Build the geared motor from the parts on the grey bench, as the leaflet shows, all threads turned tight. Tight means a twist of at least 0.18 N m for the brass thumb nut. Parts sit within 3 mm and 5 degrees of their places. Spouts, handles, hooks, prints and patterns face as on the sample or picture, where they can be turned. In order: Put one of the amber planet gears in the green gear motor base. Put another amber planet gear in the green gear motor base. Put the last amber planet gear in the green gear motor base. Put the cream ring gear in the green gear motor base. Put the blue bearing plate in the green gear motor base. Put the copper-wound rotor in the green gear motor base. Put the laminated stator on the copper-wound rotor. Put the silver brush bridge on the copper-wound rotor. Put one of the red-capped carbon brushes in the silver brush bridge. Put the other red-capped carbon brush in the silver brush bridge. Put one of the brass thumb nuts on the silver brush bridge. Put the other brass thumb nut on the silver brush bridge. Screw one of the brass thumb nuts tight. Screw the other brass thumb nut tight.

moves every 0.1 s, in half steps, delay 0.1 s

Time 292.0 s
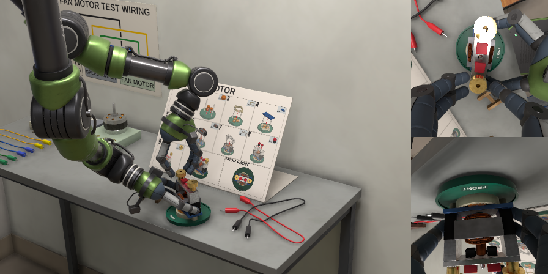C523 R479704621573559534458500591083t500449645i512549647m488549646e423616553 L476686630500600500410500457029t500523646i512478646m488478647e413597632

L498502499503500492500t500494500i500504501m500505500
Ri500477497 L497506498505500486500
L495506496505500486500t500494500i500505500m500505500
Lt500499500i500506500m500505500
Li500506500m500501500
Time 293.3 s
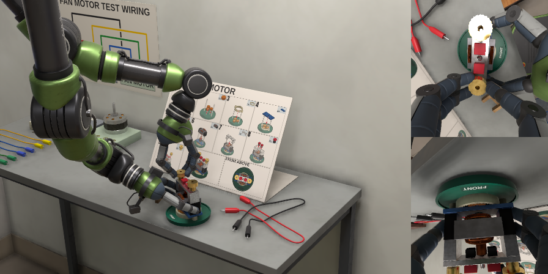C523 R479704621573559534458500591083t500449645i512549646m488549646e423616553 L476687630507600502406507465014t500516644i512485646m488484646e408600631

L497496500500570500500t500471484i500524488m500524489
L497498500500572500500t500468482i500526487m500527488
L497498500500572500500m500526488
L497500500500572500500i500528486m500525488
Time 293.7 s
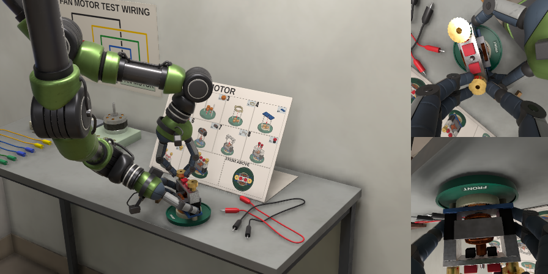C523 R479704621573559534458500591083t500449645i512549646m488549646e423616553 L476687630507600500400507495014t500516644i512484646m488485646e408600630

L497498498502574501500t500469482i500529485
L497500498502574501500
L496500495502574501500i500533483m500516492
L496502492499564502500i500536481m500507496
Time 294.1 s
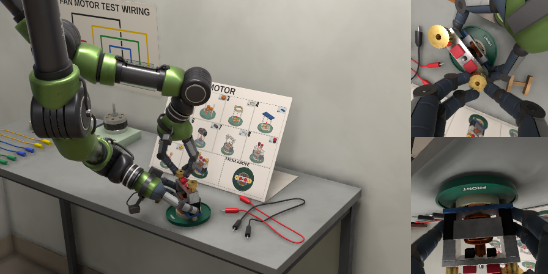C523 R479704621574559533459500591083t500448645i512549646m488548646e423616553 L476687632507600498407508536008t500513643i512480647m488496642e407601628

L496502489499554502500t500475486i500537482m500504498
hold
L494504488500520503500t500478488i500537481
Lt500474484i500533485
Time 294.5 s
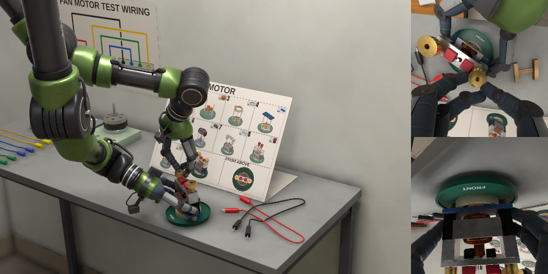C523 R478704621573559534458499591083t500448645i512548646m488548646e423616552 L477686632507600496421508560002t500510642i512479648m488503638e405602627

hold
hold
L498498499500500500500
hold
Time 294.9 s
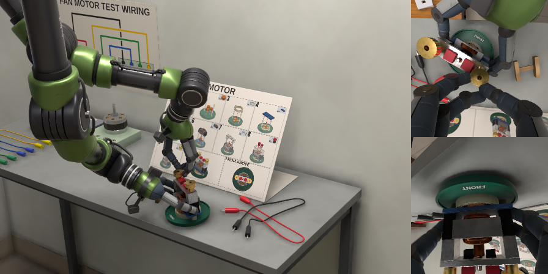C523 R478704621573559535458499591083t500448645i512548645m488548645e423616551 L477686632506600496423507564000t500508641i512482646m488503639e406602626

hold
Lt500477486i500530487m500506497
R503502502
L498498499500500500500
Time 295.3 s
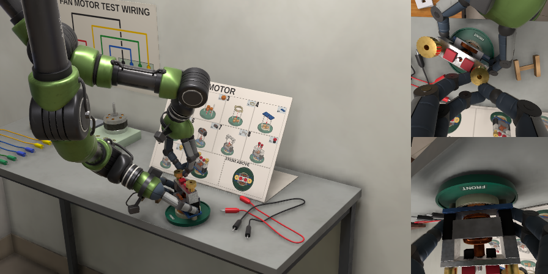C523 R478704621573559535458499591083t500448645i512548645m488548645e423616551 L478686632507600496423507564000t500507641i512482647m488502639e406602627

hold
Li500530486
hold
hold
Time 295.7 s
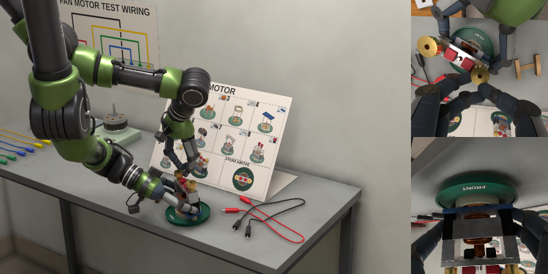C523 R478704621573559535458499591083t500448645i512548645m488548645e423616552 L478686633507600496423507564000t500506641i512483647m488502639e406602627

hold
Lt500488491i500524487m500509496
hold
Lt500489491m500509496
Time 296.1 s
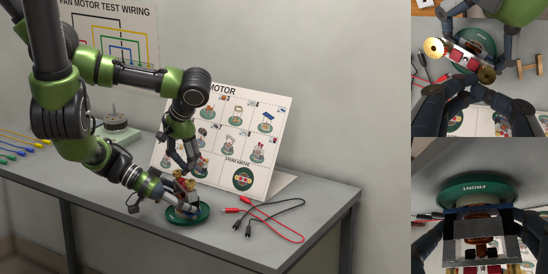C523 R478704621573559534457501590083t500449645i512549645m488549645e423616552 L479686632507600497423508564000t500497637i512492645m488500639e406601626

Lt500495495i500516491m500503499
Lt500512504i500502498m500489505
Lt500527508i500489501m500476508
Lt500529508i500486502m500474508
Lt500528507i500486502
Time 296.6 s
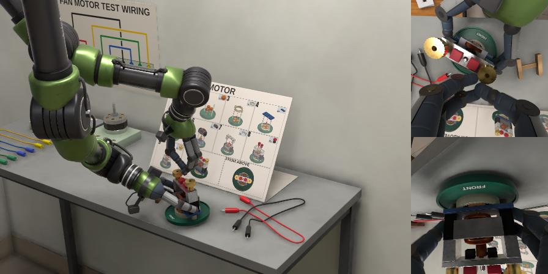C523 R478704621573559535457501590083t500449645i512549645m488549645e423616552 L479686632507600497423508564001t500506639i512487645m488489644e406601626

Lt500523506i500493501
Lt500507502m500498500
Lt500498501
Lt500495500
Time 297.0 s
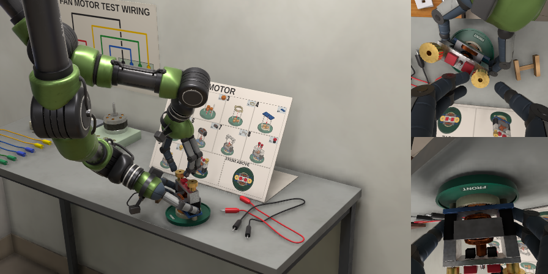C523 R479704621573559534458501591083t500449645i512549645m488549645e423616553 L478686632506600496423507564037t500530646i512478647m488475648e406602627

Lm500501500
Lt500497500m500502500
hold
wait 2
Lt500499500m500501499
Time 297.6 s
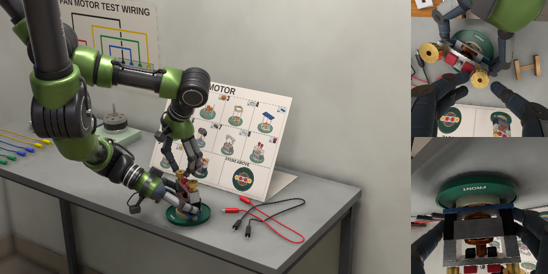C523 R479704621573559534458501591083t500449645i512549645m488549645e423616553 L478686632506600496423507564030t500524646i512478647m488477647e406602627

hold
L492496494502484507500
L487492487505464514500
L488492486506430515500
L490494490504400511500
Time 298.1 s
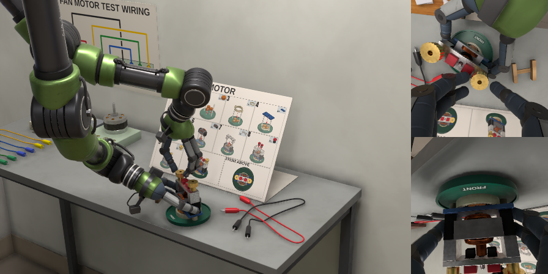C523 R479704621573559534458501591083t500449645i512549645m488549645e423616553 L477686632504600497419505559029t500524646i512478647m488478646e407601626

L492496494502378507500
L492496497500366503500
L494496498499362502500
L494496498499360502500
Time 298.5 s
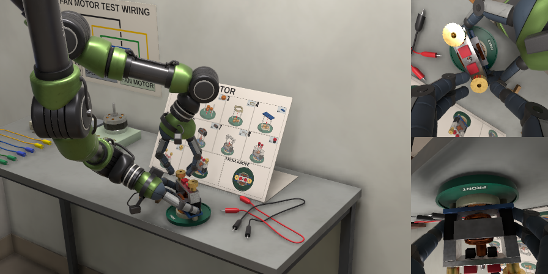C523 R479704621573559534458501591083t500449645i512549645m488549645e423616553 L476686630501600500400501506029t500524646i512478647m488478646e413596629

L497498498499360502500
L500500497499362502500
L498502499498376503500
L498502499497398500500
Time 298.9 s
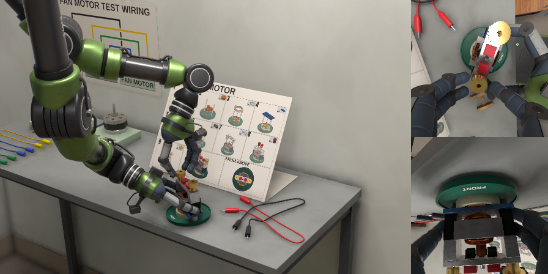C523 R479704621573559534458501591083t500449645i512549645m488549646e423616553 L476686630501600501428501430029t500524646i512478647m488478646e409600633

L498500499497432500500
L497500500500462500500
hold
L498500499500494500500
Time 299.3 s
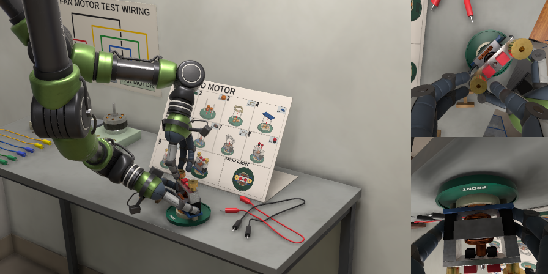C523 R479704621573559534458501591083t500449645i512549645m488549646e423616553 L476686630500600500459500409029t500524646i512478647m488478646e402604635

L498498499
hold
Lt500497500i500503500m500502500
L497502498505500496500t500494500i500505500m500505500
L495508496512500494500i500505500
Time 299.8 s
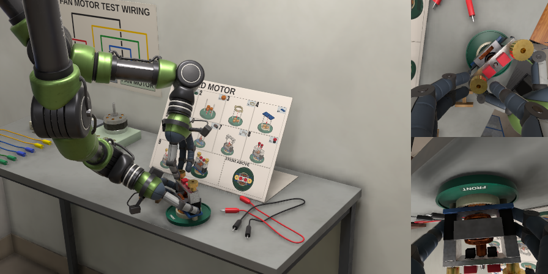C523 R479704621573559534458501591083t500449645i512549645m488549646e423616553 L476686630500600500460500408026t500522646i512479647m488478646e402604635

L495508496515500494500t500494500i500505500m500505500
Lt500499500i500505500m500505500
Li500502500m500500501
Lt500488495i500508497m500508497
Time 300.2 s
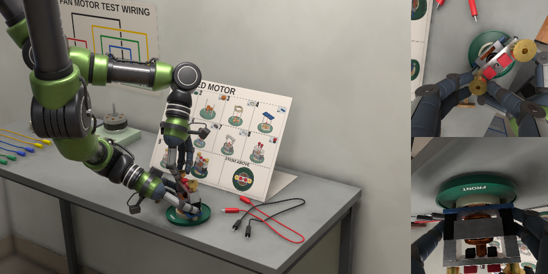C523 R479704621573559534458501591083t500449645i512549645m488549646e423616553 L476687630502600506460506408018t500518646i512483647m488482647e400605634

Lt500475487i500517492m500517492
Lt500466479i500526487m500526487
L497500500500508500500i500526487
L497498500500518500500t500469482m500526488
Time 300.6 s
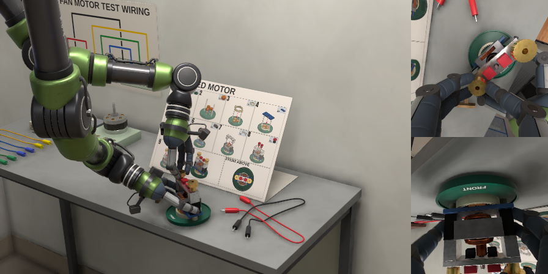C523 R479704621573559534458501591083t500449645i512549645m488549646e423616553 L476688630503600507460507409014t500515644i512485646m488484646e399605633

L497498500498534499500
L497498500498550499500
L497498500500560500500
L497498500500566500500
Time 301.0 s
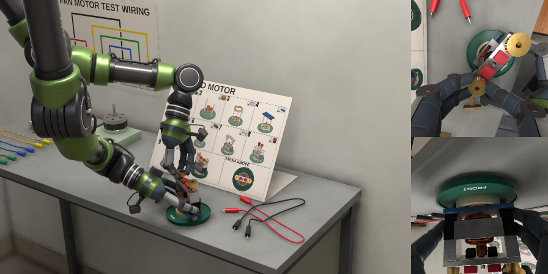C523 R479704622573559533458501591083t500449645i512549645m488550646e423616553 L476688630504600506445507417013t500515644i512485646m488484646e401604633

L497498500500568500500
L497498500500568500500
L497498500500558500500
L497496500500544500500
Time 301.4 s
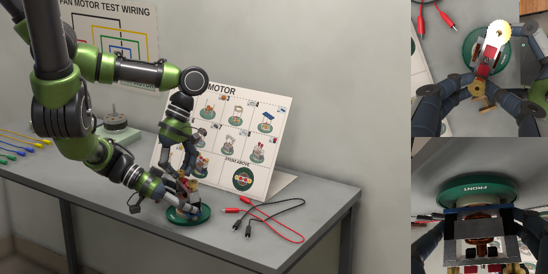C523 R479704622574559533458501591083t500449645i512550645m488550646e423616553 L476688630506600504419508441013t500515644i512485646m488484646e405602632

L497498500500532500500
L497498500500526500500
L497498500500524500500
L497498500500524500500t500470483m500527487
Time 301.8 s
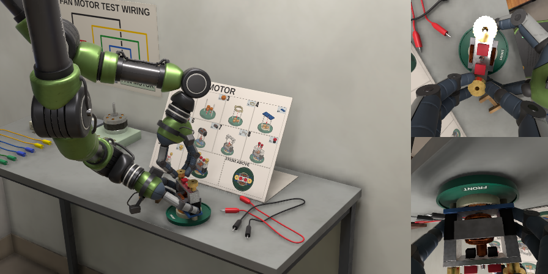C523 R479704621574559533459501591083t500449645i512550645m488550646e423616553 L476688630507600503410507457013t500515644i512485646m488484646e407601632

L497498500500526500500
L497498500500528500500
L497498500500524500500
hold
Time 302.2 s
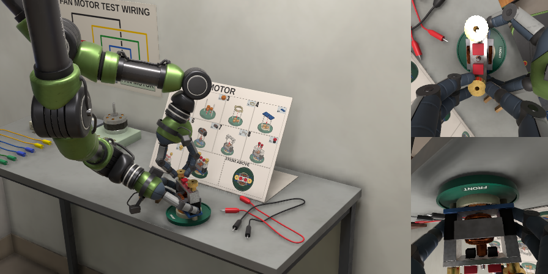C523 R479704621574559533459501591083t500449645i512550645m488550646e423616553 L476688630507600502406507467013t500515644i512485646m488484646e407601631

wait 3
Lt500474487i500521490m500523489
Lt500489496i500509497m500510497
Ri500475499m500475497 Lt500501500i500499500m500499500
L498498499t500502500i500498500m500498500
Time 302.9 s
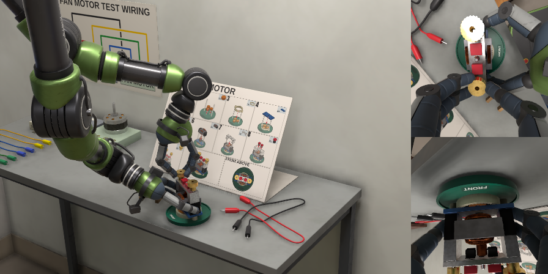C523 R479704621574559533459501591083t500449645i512550645m488550646e423616554 L476688630507600502404507473014t500515644i512485646m488484646e408600631

Lt500502500i500497500m500497500
L498498499500502500500t500502500i500497500m500497500
hold
Lt500502500m500498500
hold
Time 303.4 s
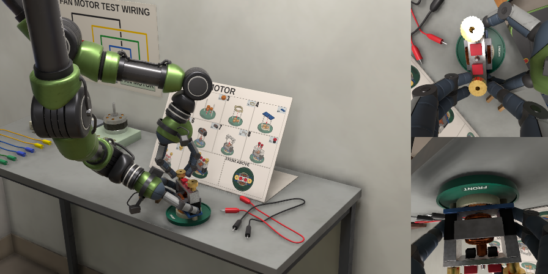C523 R479704621573559533458501591083t500449645i512550646m488550646e423616553 L476687630507600502404507474022t500519645i512481646m488480646e408600631

Li500499500
Lt500501500i500498500
Lt500502500
Lt500502501i500498500m500499500
Lt500502501
hold
L497496500501500496500
L497490500500500490500
L496478499501500478500
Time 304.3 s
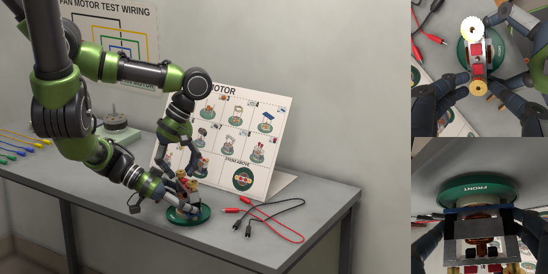C523 R479704621573559533458501591083t500449645i512550646m488550646e423616553 L476687630508600502404508474028t500523646i512478646m488478647e408600631

L494464498502498468500
L491460496496478466500
L492460491487452467500
L495470486475424473500
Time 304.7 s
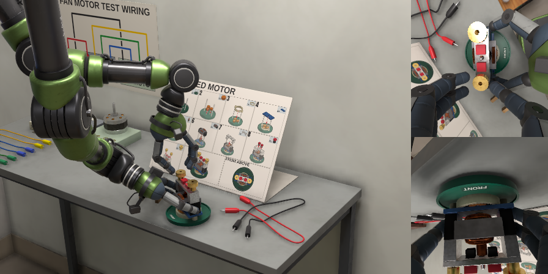C523 R479704621573559534458501591083t500449645i512550646m488550646e423616553 L476683630522597502407522469028t500523646i512478646m488478647e397607630

L496478482467406480500
L497486478461394485500
L495492476459390488500
L497494475456390492500
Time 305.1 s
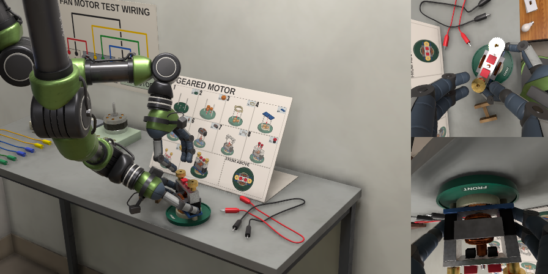C523 R479704621573559534458501591083t500449645i512550646m488550646e423616553 L476679627533594500436523427028t500523646i512478646m488478647e385612631

L496496472455390493500
L496498472454390498500
L497500470453390499500
L497500470454390505500
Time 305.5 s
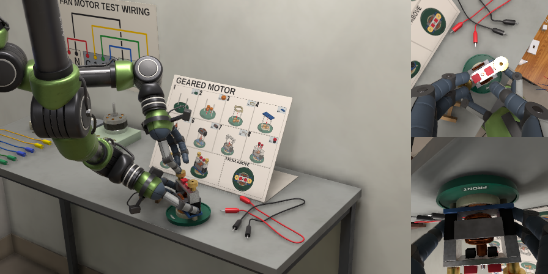C523 R479704621573559534458501591083t500449645i512550646m488550646e423616553 L476679623536593499489503401028t500523646i512478646m488478647e374615631

L497502470456390509500
L498500473461392515500
L499502474466394522500
L501500476471400528500
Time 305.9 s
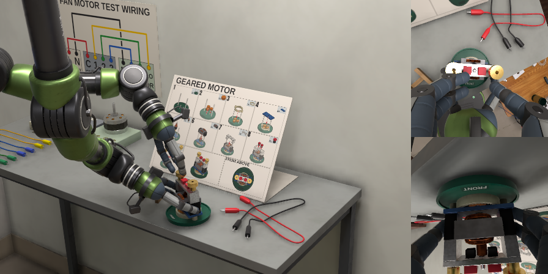C523 R479704621573559534458501591083t500449645i512549646m488550646e423616553 L476680619532595498546483413028t500523646i512478646m488478647e365616630

L503500477479406534500
L503498480485416536500
L505496484491426538500
L504496488496442535500
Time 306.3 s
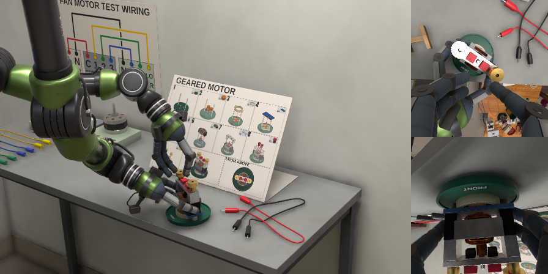C523 R479704621573559534458501591083t500449645i512549646m488550646e423616553 L476680616515599499584487447028t500523646i512478646m488478647e366616629

L502496491499458527500
hold
L498498496501488508500
hold
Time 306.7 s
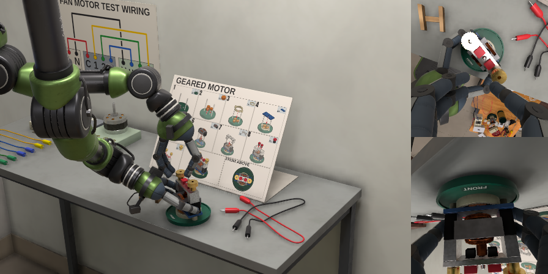C523 R479704621573559534458501591083t500449645i512550646m488550646e423616553 L476680615501600500594499467028t500523646i512478646m488478647e373615627

hold
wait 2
R496498499
R492498501 B502498500
R483498502 B504495500
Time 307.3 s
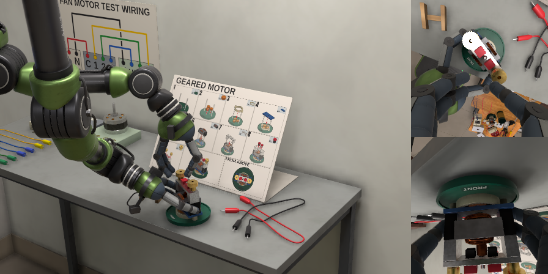C523 R479704621573559534458501591083t500449645i512549646m488550646e423616553 L476680615500600500595500468028t500523646i512478646m488478647e374615627

R478498503 B507492500
R472498504 B508491500
R469498504 B509490500
R468498506 B509490500
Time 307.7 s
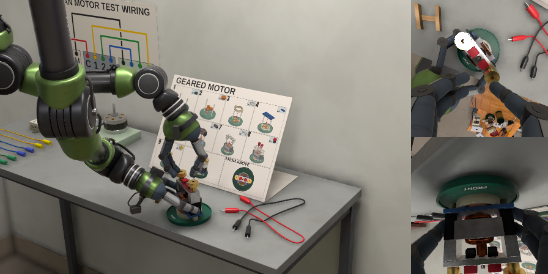C523 R479704621573559534458501591083t500449645i512550646m488550646e427616553 L480680614500600500595500468028t500523646i512478646m488478647e377615627

R469498504 B508491500
R475498503 B506494500
R483498502 B503497500
R489498501
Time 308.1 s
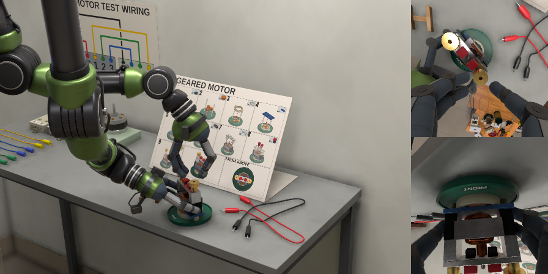C523 R480704621573559534458500591083t500449645i512550646m488550646e431616553 L485680613500600500595500468028t500523646i512478646m488478647e382615626

hold
hold
hold
hold
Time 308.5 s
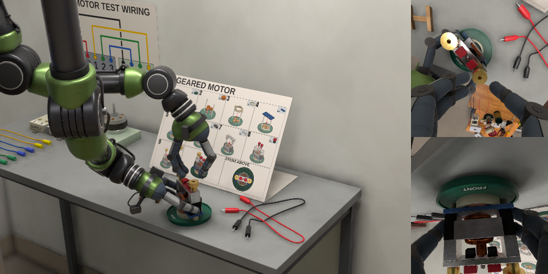C523 R479704621573559534458501591083t500449645i512549646m488549646e431616553 L485680613500600500595500468028t500523646i512478646m488478647e382615626

hold
R498498499500500500500 L500502500
L499508502
L500516503
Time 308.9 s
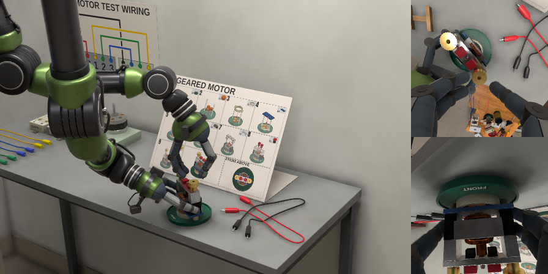C523 R479704621573559534458501591083t500449645i512549646m488549646e431616553 L485680613500600500595500468028t500523646i512478646m488478647e382615626

L500522503
L502526501
L500524500
L498518499
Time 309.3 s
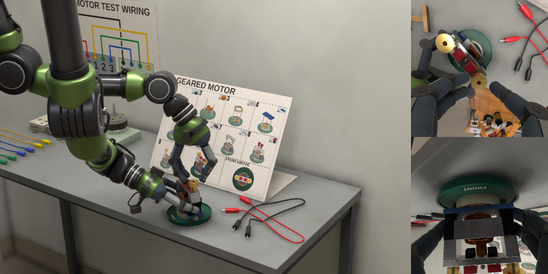C523 R479704621573559534458501591083t500449645i512549646m488549646e431616553 L485683614500600500595500468028t500523646i512478646m488478647e383615626

L498512499
hold
hold
hold
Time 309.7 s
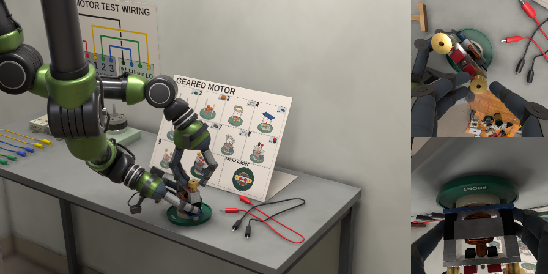C523 R479704621573559534458501591083t500449645i512549646m488549646e431616553 L485685614500600500595500468028t500523646i512478646m488478647e383614626

hold
Lt500495500i500505500m500505500
L500498500499500502500
Lt500495500m500505500
L500498500499504502500t500495500i500505500m500505500
L498498499500524500500t500499500i500505500m500505500
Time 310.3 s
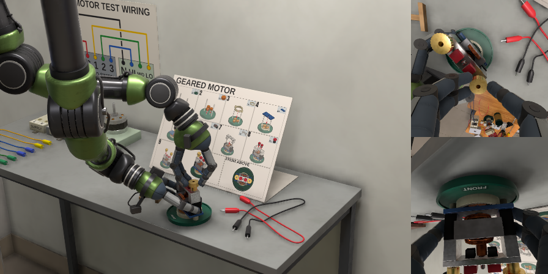C523 R479704621573559534458501591083t500449645i512549646m488549646e431616553 L485685614500600500595500468020t500519646i512482646m488482647e384614626

L500498497500550500500t500499500i500501500m500501500
L498498496500584497500t500495498i500503499m500503499
L498500496498614499500t500490496i500505497m500506497
L498498496498638499500t500488495i500508497m500508497
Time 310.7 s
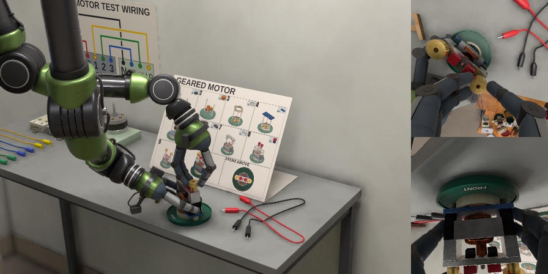C523 R479704621573559534458501591083t500449645i512549646m488549646e431616553 L485685614499600500586501450018t500518646i512483647m488483647e386614626

L498498496497650498500
L498496496497656498500t500488496
L495496496497658498500t500489496
L496496499497658498500m500508497
